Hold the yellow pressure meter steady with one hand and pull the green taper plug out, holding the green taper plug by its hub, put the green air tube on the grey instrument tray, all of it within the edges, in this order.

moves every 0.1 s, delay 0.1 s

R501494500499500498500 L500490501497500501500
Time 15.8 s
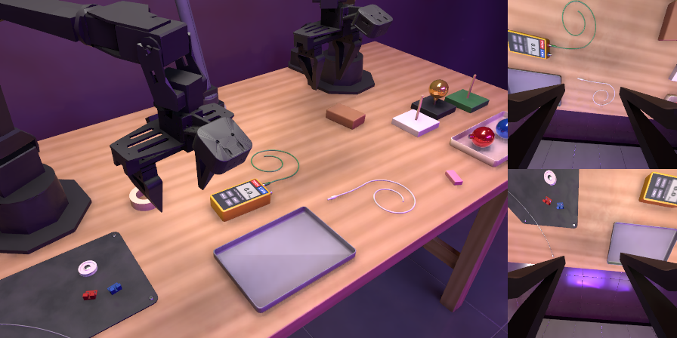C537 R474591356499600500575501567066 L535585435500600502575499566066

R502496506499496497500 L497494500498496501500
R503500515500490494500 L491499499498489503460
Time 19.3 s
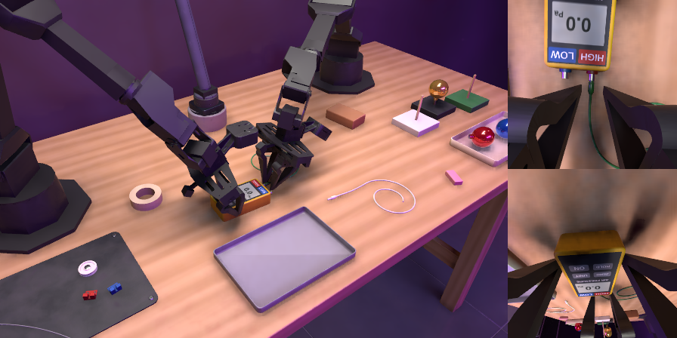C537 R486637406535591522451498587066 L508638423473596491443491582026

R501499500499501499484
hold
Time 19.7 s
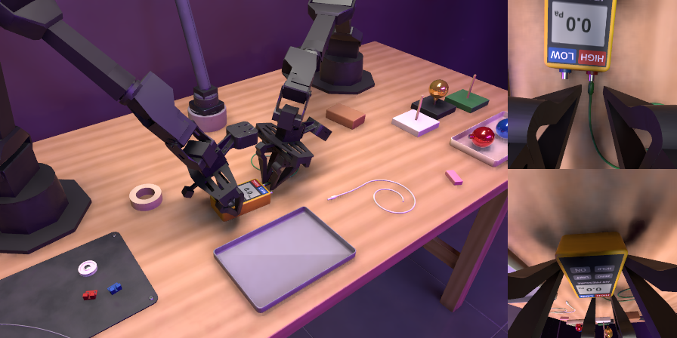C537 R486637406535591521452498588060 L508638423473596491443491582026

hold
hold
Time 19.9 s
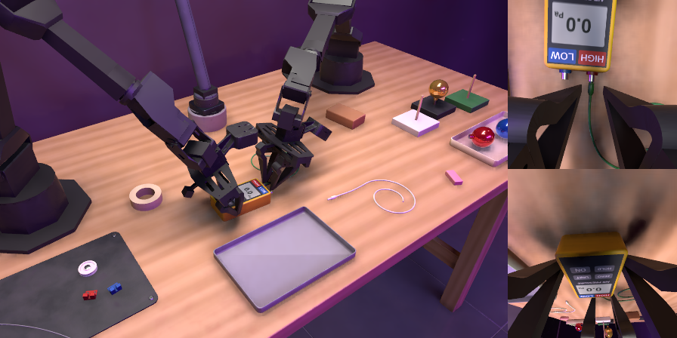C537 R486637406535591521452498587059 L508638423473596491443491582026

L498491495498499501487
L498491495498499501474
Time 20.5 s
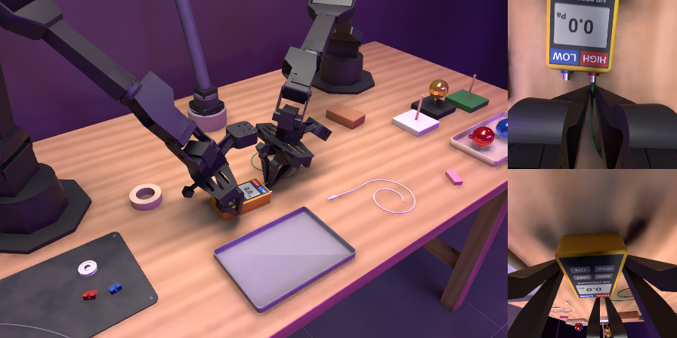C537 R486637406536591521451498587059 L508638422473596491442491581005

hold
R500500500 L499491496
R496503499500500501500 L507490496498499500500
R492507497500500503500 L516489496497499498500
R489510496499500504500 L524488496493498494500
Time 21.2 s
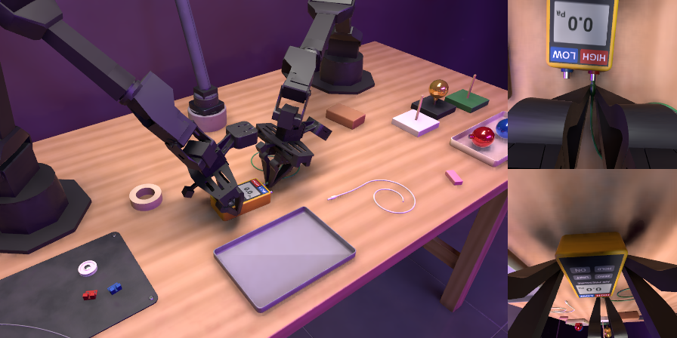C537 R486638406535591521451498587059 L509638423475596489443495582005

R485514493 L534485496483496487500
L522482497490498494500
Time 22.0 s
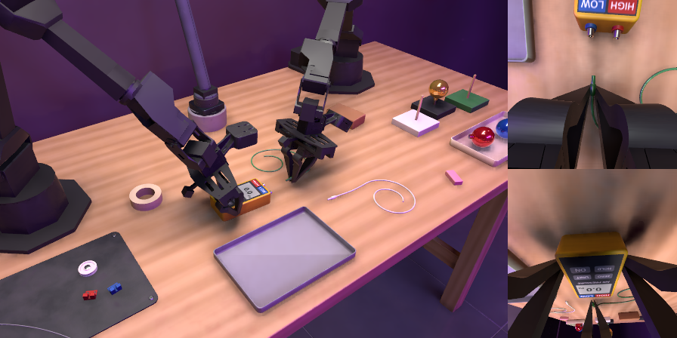C537 R486638406535591521452498588059 L521636425478597488441496580005

L488487501
hold
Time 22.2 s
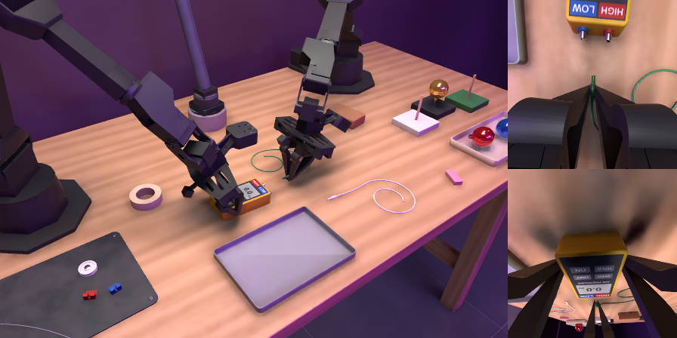C537 R486638406535591521452498588059 L519636426475596491442493581005

hold
R499500500500500500510 L497496498
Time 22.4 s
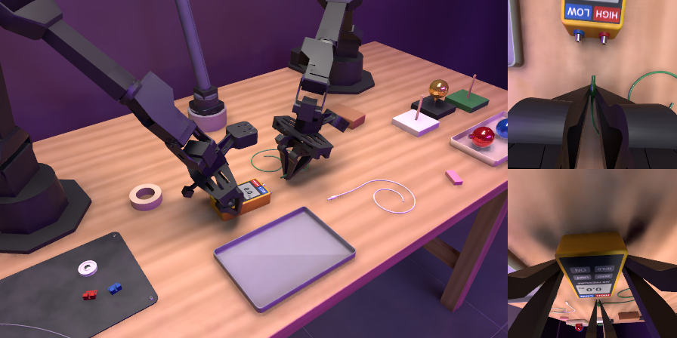C537 R486638406535591521452498588059 L518636426474596491442492581005

R501499500500500499500 L497503500498501501519
R501498500 L497504500
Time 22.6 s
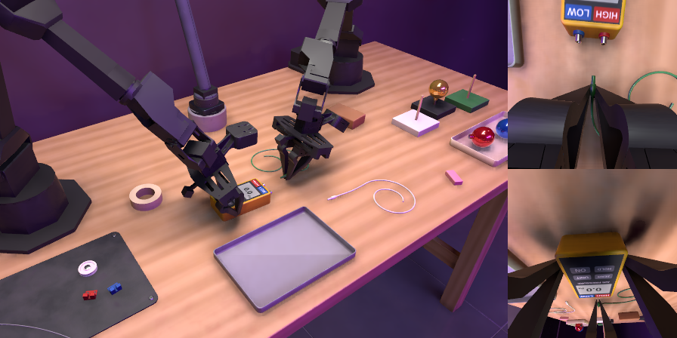C537 R486638406535591521452498588065 L518636426474596490442492581005

L497502500
hold
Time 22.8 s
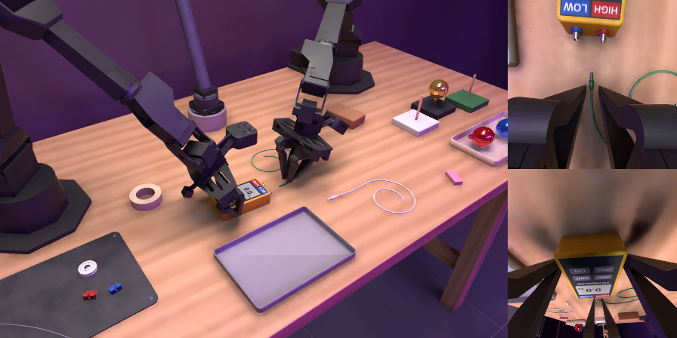C537 R486638406535591521451498587066 L518638426474596490442493581024

hold
hold
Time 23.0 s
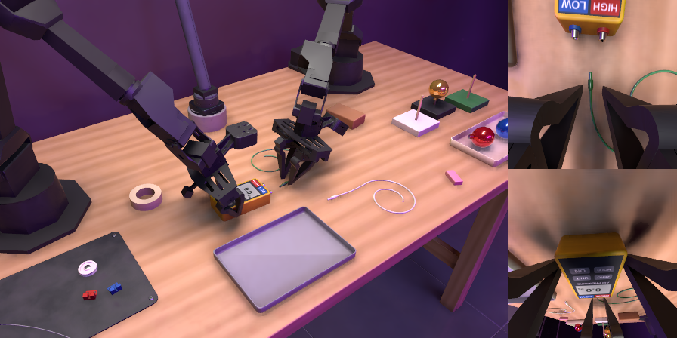C537 R486638406535591521451498587066 L518638426474596490442493581024

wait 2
R502496500 L498493499
R502485500 L498482499
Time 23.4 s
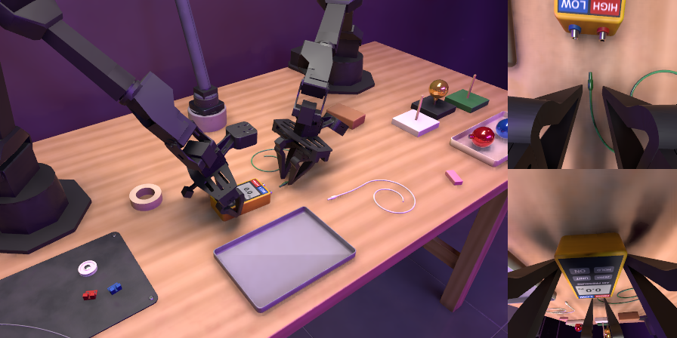C537 R486638406535591521451498587066 L518638426474596490442493581024

R504472501499500500500 L498468501
R511456505497499502500 L502452511
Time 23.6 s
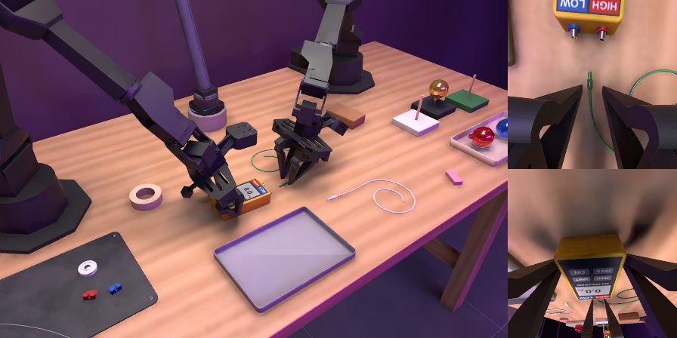C537 R485638406534592521452497588066 L518638427474596492442492581024

R522444510495498503460 L507437522
R534448519492497506460 L513436538
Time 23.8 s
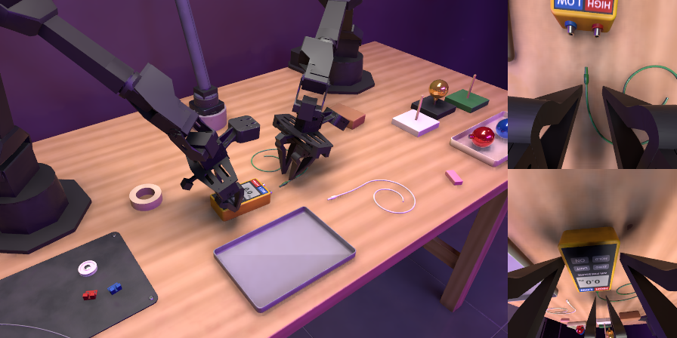C537 R486632406531593520453496588066 L519634429474596493442491581024

R544459526490497509460 L518447552
R551476531490497511500 L521460559
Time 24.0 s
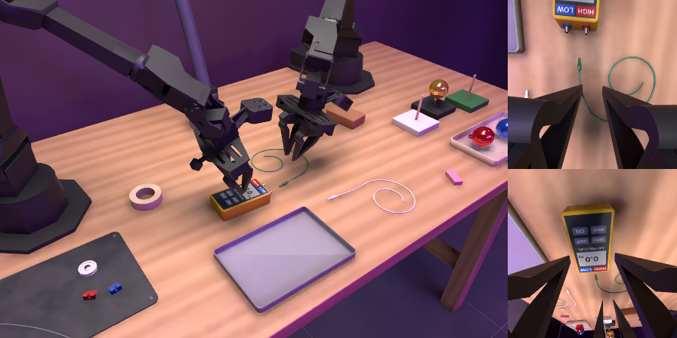C537 R491624409527595517453498588049 L521625436474596493443491581024

R553491534490496513500 L523468562497499501500
R553503533490496513500 L524473564
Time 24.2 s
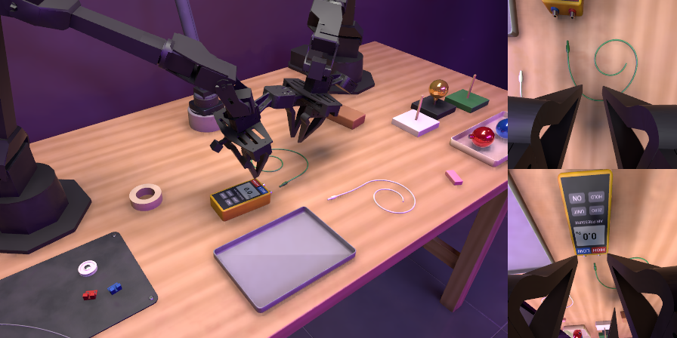C537 R501622416517598511451499587027 L525620449475596492443491582024

R551512531490497513500 L524477565
R540517525491498511500 L524480566
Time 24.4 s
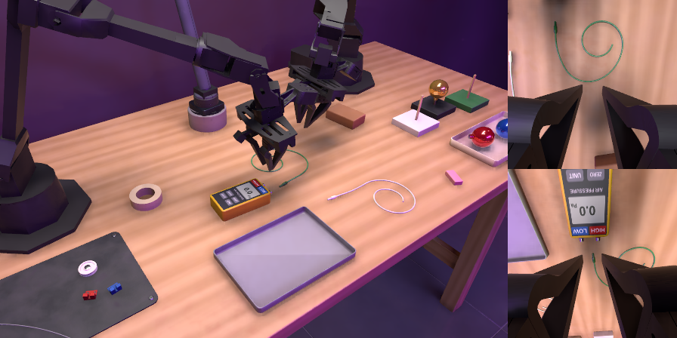C537 R507624420510599507450499587023 L528618457475596493443491581024

R527518517493499508500 L523483566
R516510508 L523485567
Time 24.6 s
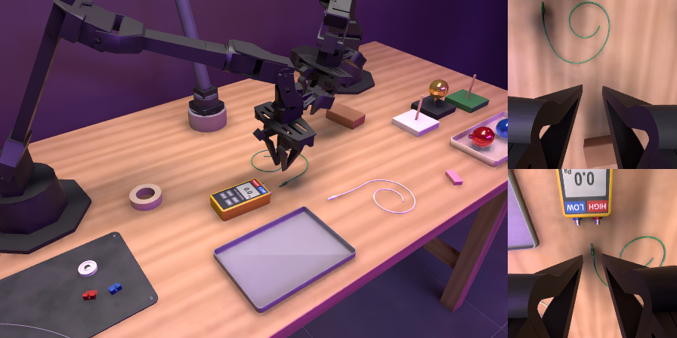C537 R513628424503600502449500586023 L532616468474596492442491581024

R510502503 L523487566
L523488567
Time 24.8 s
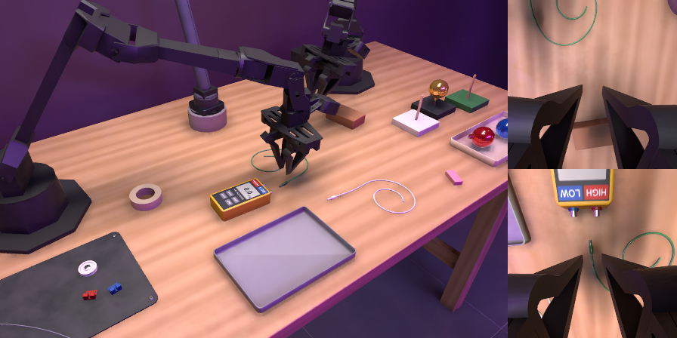C537 R514631425500600499449500586023 L536615479474596492442492581024

R505493501500500498500 L523489566
L519491558498500501500
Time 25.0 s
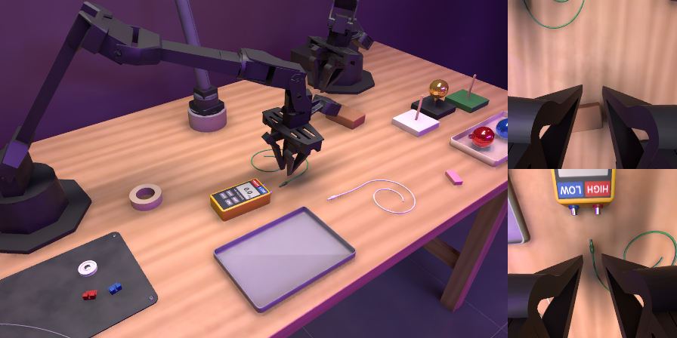C537 R515631425500600499449500586023 L541613492474596491442492581024

L514494545
L508496527
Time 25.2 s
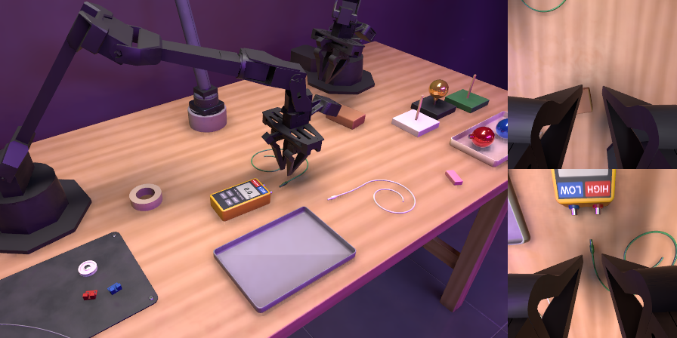C537 R515631425500600499449500586023 L543612499474596490442493581024

hold
hold
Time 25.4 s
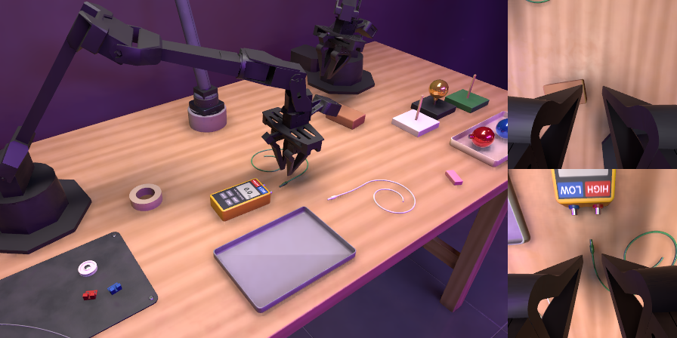C537 R515631425500600499449500586023 L544612503474596490442493581024

hold
R503500499500498498500
R502508498500497498500
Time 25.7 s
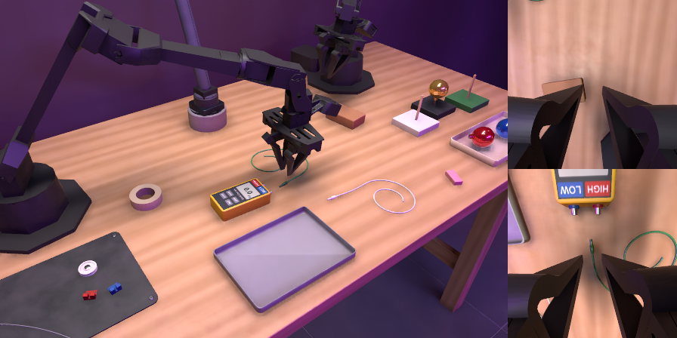C537 R515631425500600499449500586023 L544612504474596490442492581024

R501516497500495499500
R500520497501496499500
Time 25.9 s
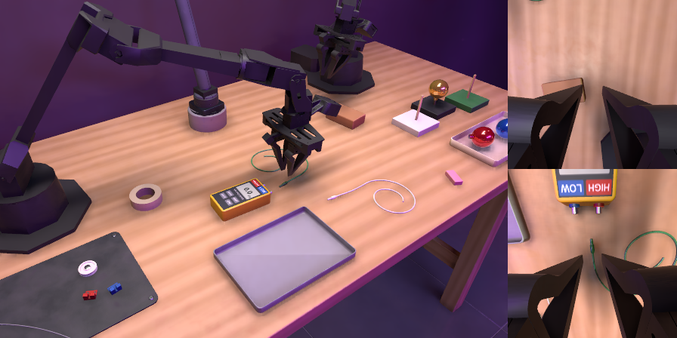C537 R515632425500600499448501585023 L544612504474596490442492581024

R500517497501496499500
R501512497
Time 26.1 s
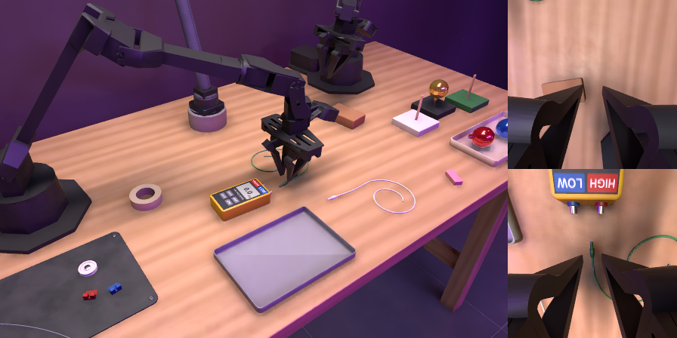C537 R515636425500600499445501584023 L544612504474596490442492581024

R502506498
R502502499
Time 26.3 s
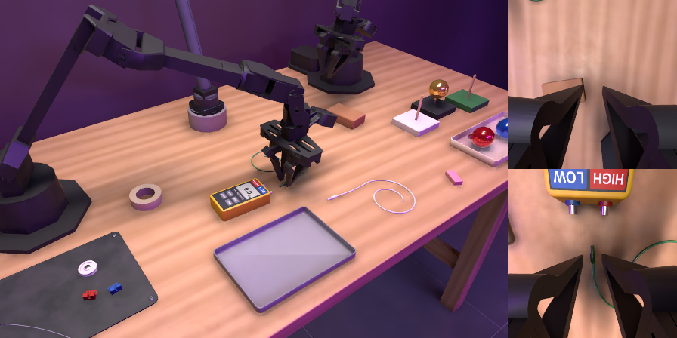C537 R515639425500600500444500583023 L544612504474596490442492581024

hold
hold
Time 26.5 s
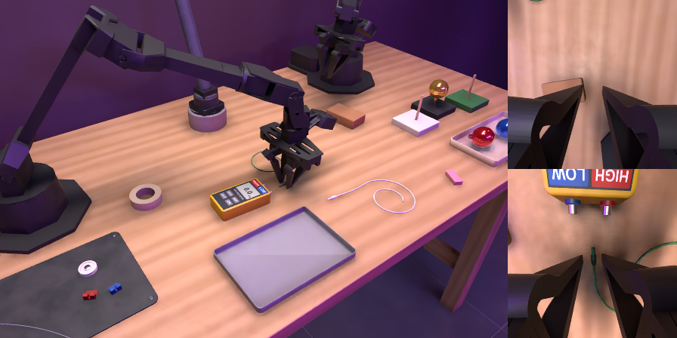C537 R515640425500600500443500582023 L544612504474596490442492581024

hold
R502499500500500499477
hold
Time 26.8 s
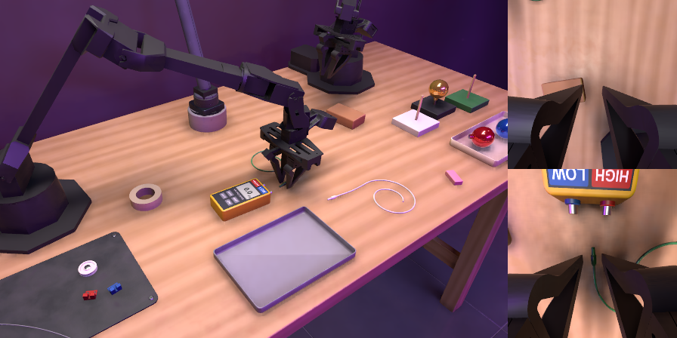C537 R515640425500600500443500582022 L544612504474596490442492581024

R502499498500500499500
hold
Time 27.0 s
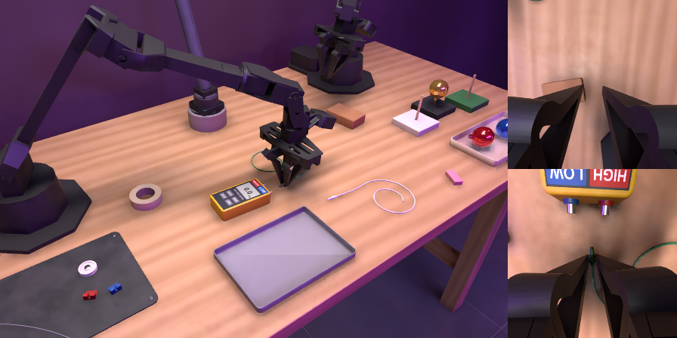C537 R514640425500600500443500582006 L544612504474596490442492581024

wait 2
R502495498500501497500
R501487499501503495500
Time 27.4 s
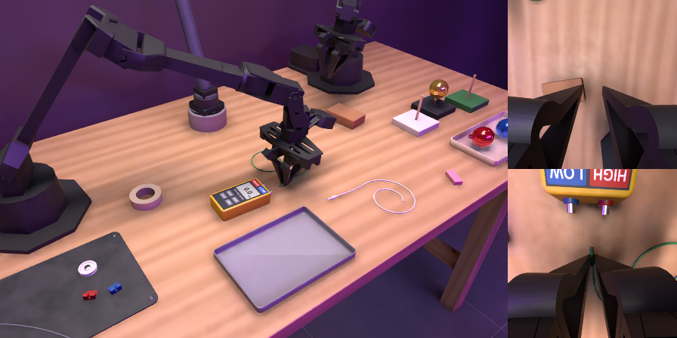C537 R514640425500600500443500582005 L544612504474596490442492581024

R501471500501507492500
R499449501501511489500
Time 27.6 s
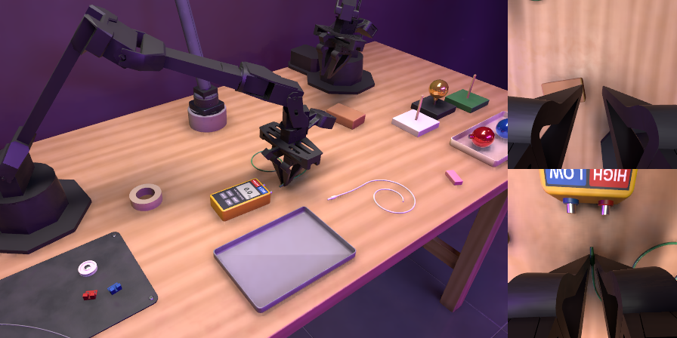C537 R514640425501600500443500582005 L544612504474596490442492581024

R501424503502516487500
R502407505503520484500
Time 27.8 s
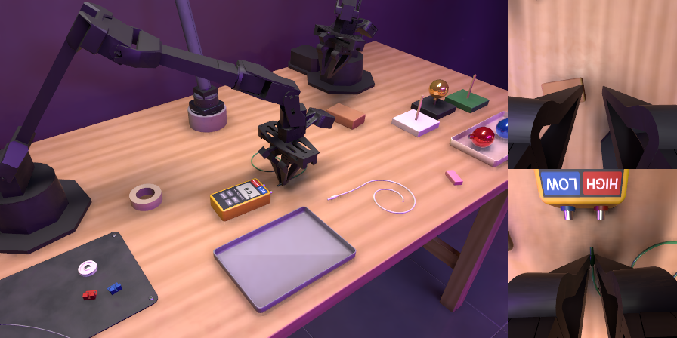C537 R513635424504600500451502587005 L544612504474596490442492581024

R500401506504523485500
R498399505505524486500
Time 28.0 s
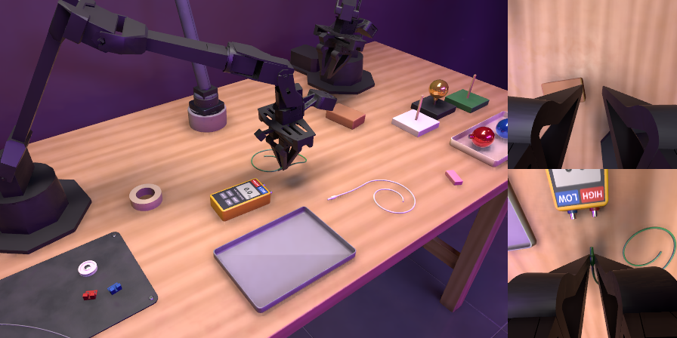C537 R514626425510600500459504591005 L544612504474596490442492581024

R498397505505525486500
R498395505506525486500 L501497500
